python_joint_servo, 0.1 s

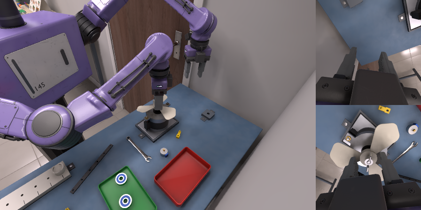R joints 76 -10 113 70 14 138 173, 464 132 136, 0 0 -100, 46 -89 0, 49. L joints 143 37 21 90 -24 -80 -17, 542 332 167, 0 0 -100, -85 -53 0, 49. Torso joints 716. Base. Camera 646 -289 544, -29 67 -68, 91 41 1
right.servo_j([1.320, -0.177, 1.972, 1.214, 0.251, 2.410, 3.020])
right.gripper.move(0.049)
left.servo_j([2.500, 0.645, 0.370, 1.574, -0.410, -1.389, -0.293])
left.gripper.move(0.049)
torso.move(0.716)
base.move(0.000, 0.000, 0.000)

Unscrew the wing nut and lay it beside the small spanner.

right.servo_j([1.320, -0.175, 1.970, 1.219, 0.253, 2.410, 3.014])
right.gripper.move(0.009)
